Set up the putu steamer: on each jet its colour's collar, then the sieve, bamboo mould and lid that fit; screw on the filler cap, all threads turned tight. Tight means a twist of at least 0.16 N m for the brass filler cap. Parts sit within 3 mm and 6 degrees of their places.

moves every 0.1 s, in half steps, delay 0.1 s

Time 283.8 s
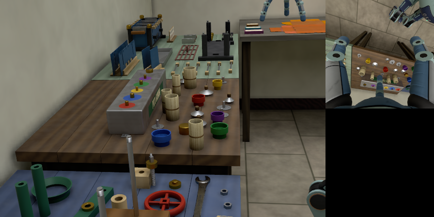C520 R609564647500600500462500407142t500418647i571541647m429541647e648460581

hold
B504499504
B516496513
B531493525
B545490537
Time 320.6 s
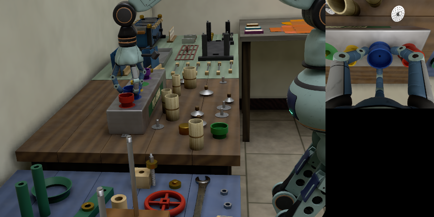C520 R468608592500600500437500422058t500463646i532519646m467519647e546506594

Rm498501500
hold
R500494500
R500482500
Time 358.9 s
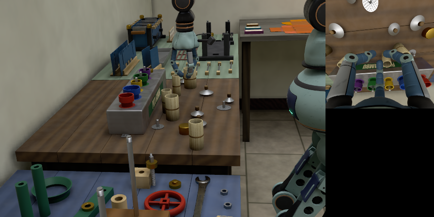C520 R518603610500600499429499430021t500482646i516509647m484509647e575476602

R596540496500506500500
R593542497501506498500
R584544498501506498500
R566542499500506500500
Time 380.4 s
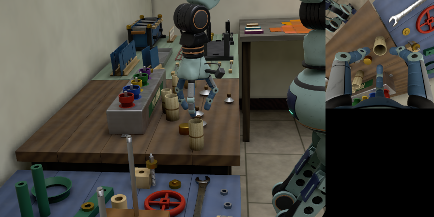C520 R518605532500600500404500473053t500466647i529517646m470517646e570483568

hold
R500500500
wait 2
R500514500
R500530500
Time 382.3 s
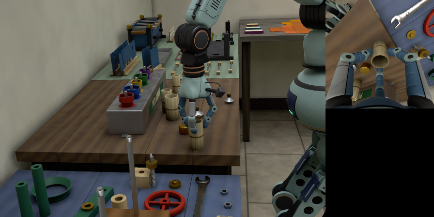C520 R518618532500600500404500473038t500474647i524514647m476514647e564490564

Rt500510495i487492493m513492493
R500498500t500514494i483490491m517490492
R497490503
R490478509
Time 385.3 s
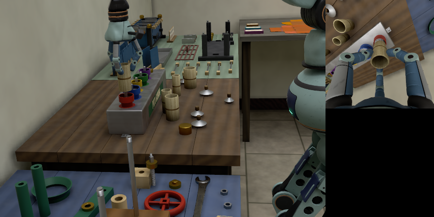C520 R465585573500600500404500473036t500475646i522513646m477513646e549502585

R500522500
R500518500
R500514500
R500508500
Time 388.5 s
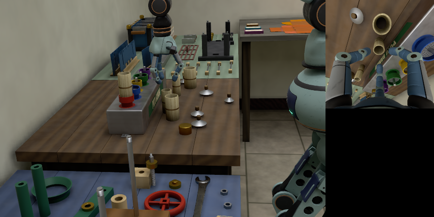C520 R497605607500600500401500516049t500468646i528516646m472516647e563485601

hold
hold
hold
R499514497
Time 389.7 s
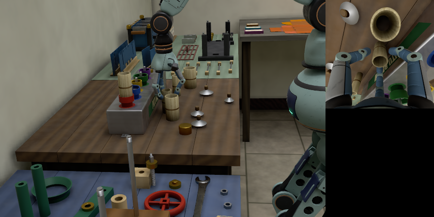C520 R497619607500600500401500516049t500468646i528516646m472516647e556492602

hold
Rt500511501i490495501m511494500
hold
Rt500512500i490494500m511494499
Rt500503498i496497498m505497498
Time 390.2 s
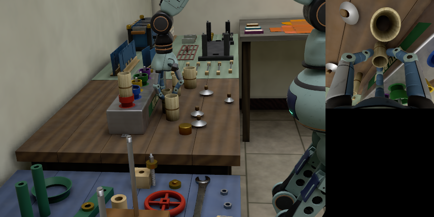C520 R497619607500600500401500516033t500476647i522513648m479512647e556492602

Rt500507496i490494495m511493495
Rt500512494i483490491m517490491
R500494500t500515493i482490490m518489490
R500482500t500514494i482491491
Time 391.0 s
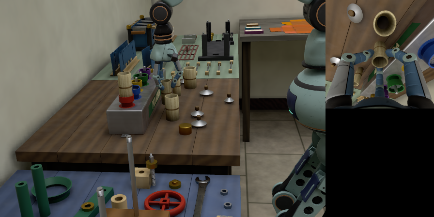C520 R497608608500600500401500512030t500477646i520512646m480511646e560488601

R480412541500482500500
R471418557500484500500
R466436568500484500500
R461450579500482500500
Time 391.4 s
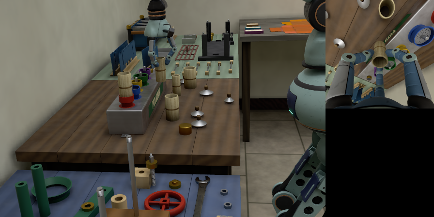C520 R492590618500600500400500500030t500477646i520512646m480511646e566483604

R458464586500482500500
R453470591500484500500
R456478585502486501500
R463484573502486501500
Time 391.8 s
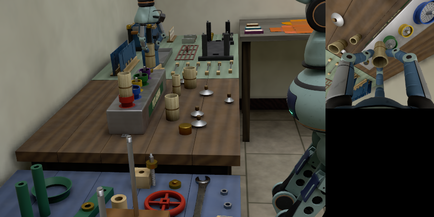C520 R483582636500600499401500487030t500477646i520512646m480511646e562488612

R474492554
R483500534502496501500
R490504517
R495504507
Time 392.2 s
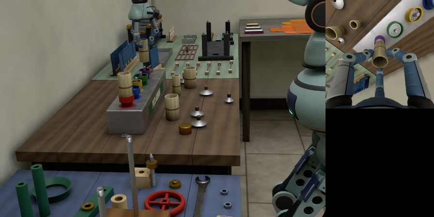C520 R477581646500600500402500481030t500477646i520512646m480511646e557496618

hold
R501502498
hold
hold
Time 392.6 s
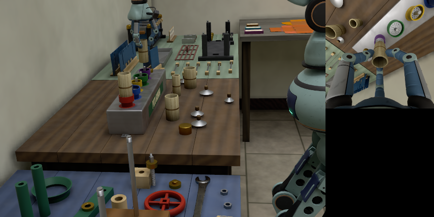C520 R477581647500600500402500481030t500477646i520512646m480511646e556497618

hold
R499512502
R499526502
R500534500
R500534500
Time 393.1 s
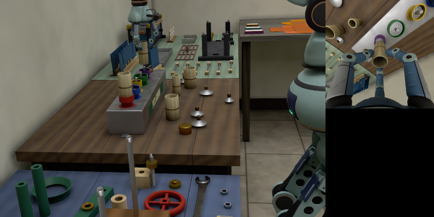C520 R477584647500600500402500481030t500477646i520512646m480511646e556497618

R500528500
R502522501
R500518500
R500514500
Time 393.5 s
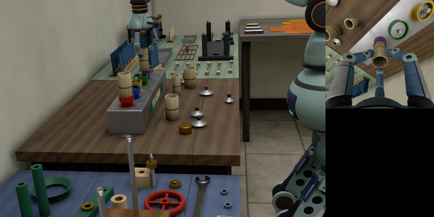C520 R477590647500600500402500481030t500477646i520512646m480511646e555499619

R501508498
hold
hold
hold
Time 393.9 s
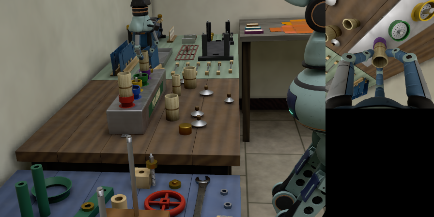C520 R477592647500600500402500481031t500477646i521512646m480511647e554500619

Rt500507497i491495496m509494496
Rt500499500i499500500m501500500
Rt500498500i502501500m498501500
Rt500496500i503502500m497502500
Rt500495500i505503500m495503500
Rt500495500m495503500
Rm497502500
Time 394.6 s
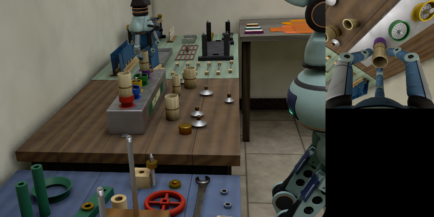C520 R477592647500600500402500481040t500472646i525514647m476514647e554500619

Ri501501500
R499494502
R500484500
R504466500
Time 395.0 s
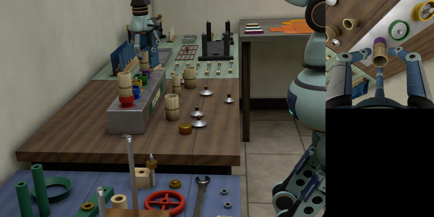C520 R477591647500600500402500481045t500470646i526515647m474515647e554500619

R510446502
R531450505
R560476509
R576514512
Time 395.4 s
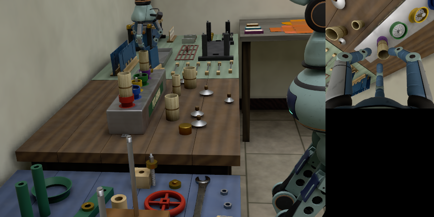C520 R482582648499600500402499481045t500470646i526515647m474515647e558494618

R574548511
R566568509
R561576510
R555570509
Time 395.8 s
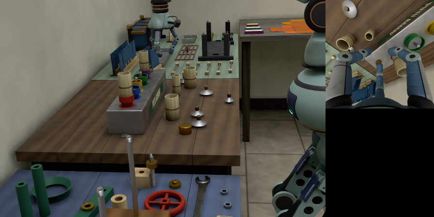C520 R497593650499600500402499481045t500470646i526515647m474515647e566487618

R545558507
R533544506
R521528503
R510512502
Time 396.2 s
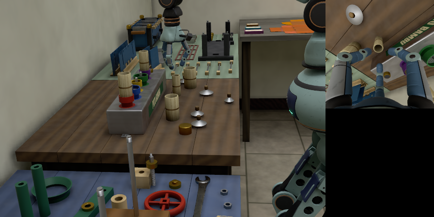C520 R506605652499600500402499481045t500470646i526515647m474515647e566487621

R504506502
hold
hold
hold
R500514500
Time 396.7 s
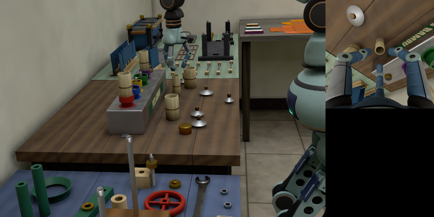C520 R507606652500600500402500481045t500470646i526515647m474515647e566487621

R500530500
R501546498
R500556500
R500546500
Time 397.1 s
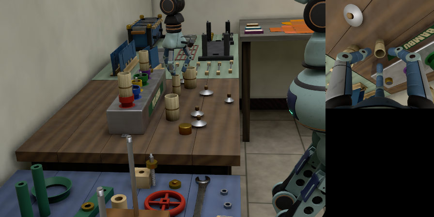C520 R507612652500600500402500481045t500470646i526515647m474515647e564490622

R500528500
hold
hold
R500500500
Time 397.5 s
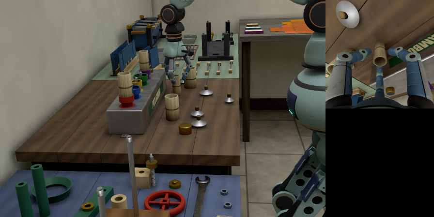C520 R507619652500600500402500481045t500470646i526515647m474515647e561493624

hold
Rt500505500i495497500m505497500
Rt500511500i490494500m511494500
Rt500511500i490494500m511494500
Rt500503500i498499499m502499499
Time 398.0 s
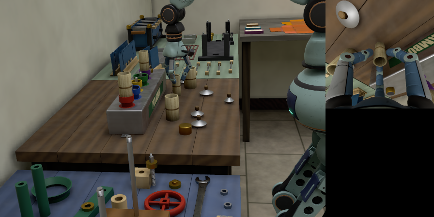C520 R507619652500600500402500481031t500477646i521512647m480512647e561493624

Rt500503498i494496497m506496497
Rt500509496i487492493m513492493
R500498500t500513494i482490491m518490491
R498486499t500513494
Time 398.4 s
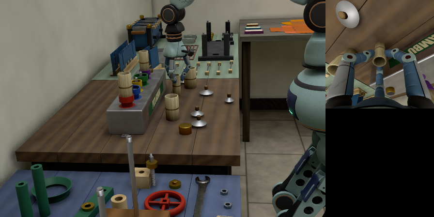C520 R507619652500600500402500481026t500479646i518510646m482510646e561493624

R497470497500498500500
R493444490500488500500
R486422483498478499500
R472408468500470500500
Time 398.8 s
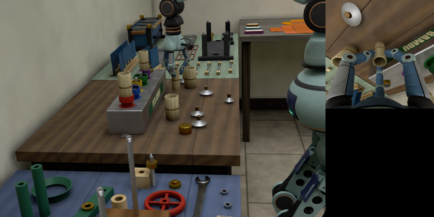C520 R506610650500600500403500475026t500479646i518510646m482510646e564490622

R458410455500468500500
R449422442500468500500
R441434435500468500500
R434444427498466499500
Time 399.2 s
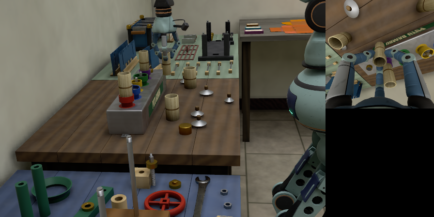C520 R497591640499600500412500453026t500479646i518510646m482510646e567484615

R433456424498468499500
R430462421500468500500
R430464421500468500500
R435476425500470500500
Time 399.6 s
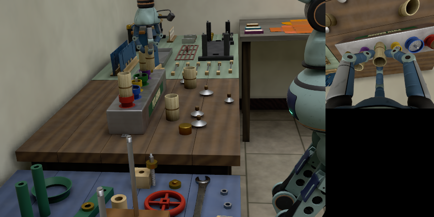C520 R482582623500600500426500433026t500479646i518510646m482510646e562487608

R441486435499476502500
R462502457499486502500
R479510478
R492510492500498500500
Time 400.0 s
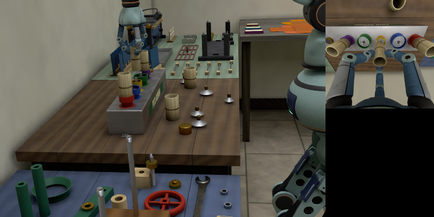C520 R472580611500600500437500423026t500479646i518511646m482510646e556493602

R496506498
hold
hold
hold
R502512501i485490492
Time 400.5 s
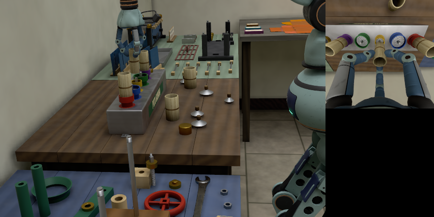C520 R471581610500600500437500422026t500479646i518511646m482510646e554495602

R502526501
R500534500
R500534500
R500528500
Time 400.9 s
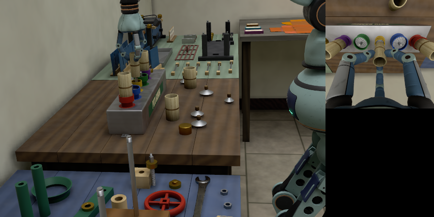C520 R471586611500600500437500422026t500479646i518510646m482510646e553496602

R500522500
R500518500
R500514500
R500508500
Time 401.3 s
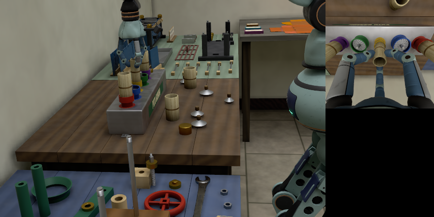C520 R471591611500600500437500422026t500479646i518510646m482510646e552497602

hold
hold
hold
hold
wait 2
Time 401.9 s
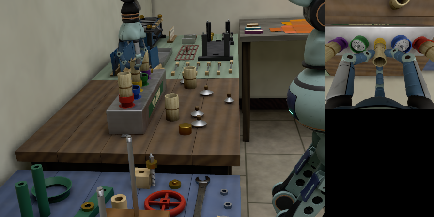C520 R471592611500600500437500422026t500479646i518510646m483510646e552498602

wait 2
Rt500509496i488493494m512493494
Rt500503499i496498498m504498498
Rt500499500i501500500m499501500
Rt500497500i503501500m497502500
Rt500495500i504502500m496502500
Rt500485500i513508500m486508500
Rt500487500i511507500m488507500
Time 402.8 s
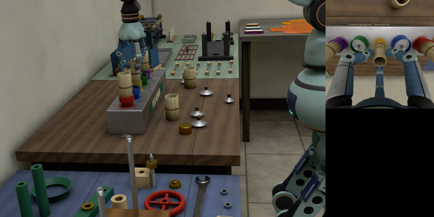C520 R471592611500600500437500422032t500476646i521511646m480512646e552498602

Rt500491500m491505500
Ri503502500
hold
R500498500
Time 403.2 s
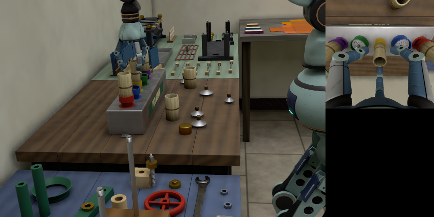C520 R471592611500600500437500422057t500463646i532518646m468518646e552498602

R500488500
R501472498
R506446496
R516432489
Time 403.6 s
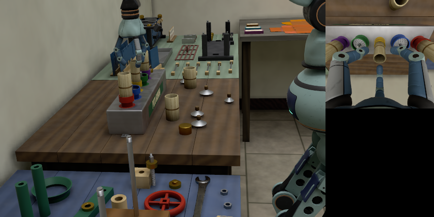C520 R471588610500600500437500422057t500463646i532518646m468518646e553497602

R543454473
R570494454
R577532449
R572556451
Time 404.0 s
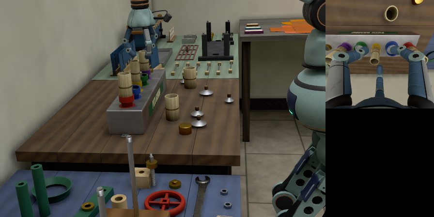C520 R482581603499600500437500422057t500463646i532518646m468518646e561487599

R568570456498500499500
R566574455
R558570462
R543564471
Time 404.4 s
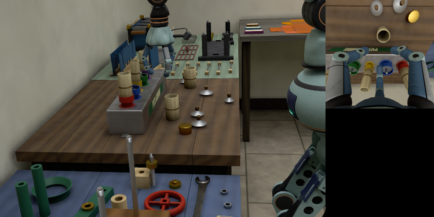C520 R496596594500600500437500422057t500463646i532518646m468518646e566481596

R525548483
R512532492
R505516498
R500506500
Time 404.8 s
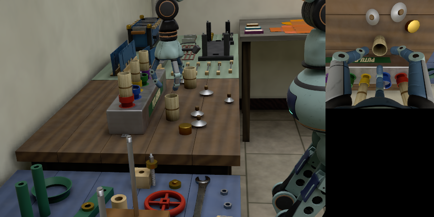C520 R502605591500600500437500422057t500463646i532518646m468518646e565483594

hold
hold
hold
R500514500
R500530500
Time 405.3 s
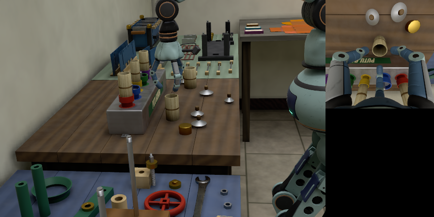C520 R501606591500600500437500422057t500463646i532518646m468518646e565483594

R500548500
R500556500
R500546500
R500526500
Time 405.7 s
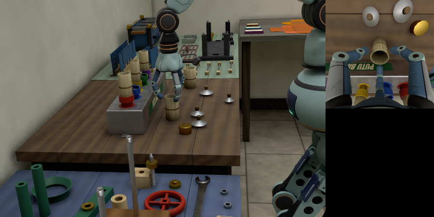C520 R501616591500600500437500422057t500463646i532518646m468518646e560488594

R500510500
hold
hold
Rt500505500i495498500m505497500
Rt500511500i490494500m510494500
